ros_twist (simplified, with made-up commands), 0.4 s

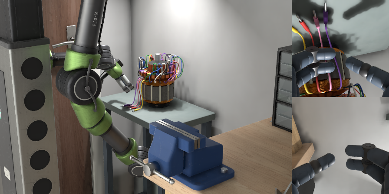R 390 -283 -1, 100 7 0, -7 100 1, 14, tips 0 -16 130, 12 15 131, -12 15 131. L 437 237 76, 61 -3 -79, 29 94 19, 14, tips 0 16 129, 12 -15 131, -12 -15 130. Base. Camera -619 -1354 672, 55 77 -32, 81 -59 -1

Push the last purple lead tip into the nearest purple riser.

right_twist: {linear: {x: 0.000, y: 0.000, z: 0.000}, angular: {x: 0.00, y: 0.00, z: 0.00}}
right_gripper: {position: 0.014}
right_thumb: {thumb_x: 0.000, thumb_y: 0.000, thumb_z: 0.000}
right_index: {index_x: 0.000, index_y: 0.000, index_z: 0.000}
right_middle: {middle_x: 0.000, middle_y: 0.000, middle_z: 0.000}
left_twist: {linear: {x: -0.017, y: 0.010, z: -0.068}, angular: {x: -0.23, y: 1.11, z: -0.18}}
left_gripper: {position: 0.014}
left_thumb: {thumb_x: 0.000, thumb_y: 0.000, thumb_z: 0.000}
left_index: {index_x: 0.000, index_y: 0.000, index_z: 0.000}
left_middle: {middle_x: 0.000, middle_y: 0.000, middle_z: 0.000}
cmd_vel: {linear: {x: 0.000, y: 0.000}, angular: {z: 0.000}}
